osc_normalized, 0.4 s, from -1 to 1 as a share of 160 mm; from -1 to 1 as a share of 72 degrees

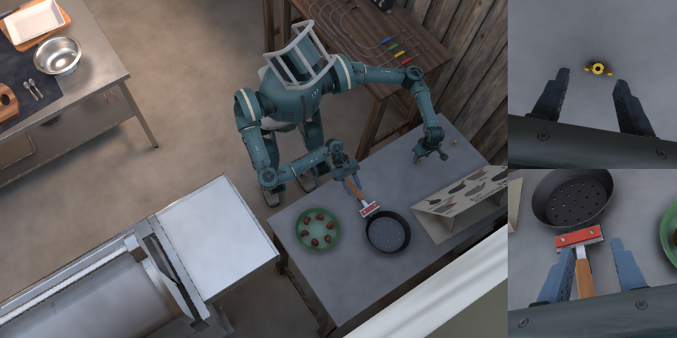R 506 79 1031, 80 13 -59, 15 -99 -2, 40. L 458 447 954, 0 0 -100, 4 -100 0, 48. Base. Camera 1058 -484 2849, -40 10 -91, 37 93 -6

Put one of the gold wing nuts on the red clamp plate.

[-0.115, 0.173, 0.018, -0.010, -0.006, 0.045, 0.28, 0.000, 0.000, 0.000, 0.000, 0.000, 0.000, 0.13, 0.000, 0.000, 0.000]
